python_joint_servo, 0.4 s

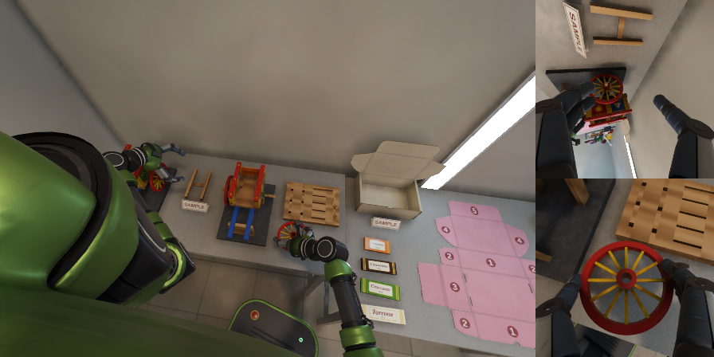R joints -31 -7 89 48 -62 54, 424 77 891, 49 32 -81, 61 -79 5, 114, tips 0 -67 146, 12 58 149, -12 69 146. L joints 63 9 91 61 -75 144, 441 552 1040, 45 -41 -80, 88 37 31, 81, tips 0 49 146, 12 -49 147, -12 -48 147. Torso joints 794. Base. Head 25 57. Camera 95 31 1786, 49 23 -84, 42 -91 0
right.servo_j([-0.547, -0.125, 1.561, 0.832, -1.088, 0.945])
right.gripper.move(0.114)
right.move_thumb(0.000, -0.067, 0.146)
right.move_index(0.012, 0.058, 0.149)
right.move_middle(-0.012, 0.069, 0.146)
left.servo_j([1.106, 0.165, 1.586, 1.067, -1.307, 2.513])
left.gripper.move(0.081)
left.move_thumb(0.000, 0.049, 0.146)
left.move_index(0.012, -0.049, 0.147)
left.move_middle(-0.012, -0.048, 0.147)
torso.move(0.794)
base.move(0.000, 0.000, 0.000)
head.move(0.434, 1.000)

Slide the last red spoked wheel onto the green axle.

right.servo_j([-0.630, 0.109, 1.491, 0.545, -1.123, 1.880])
right.gripper.move(0.099)
right.move_thumb(0.000, -0.062, 0.148)
right.move_index(0.012, 0.059, 0.149)
right.move_middle(-0.012, 0.060, 0.149)
left.servo_j([1.106, 0.165, 1.587, 1.067, -1.308, 2.513])
left.gripper.move(0.046)
left.move_thumb(0.000, 0.030, 0.146)
left.move_index(0.012, -0.030, 0.147)
left.move_middle(-0.012, -0.030, 0.147)
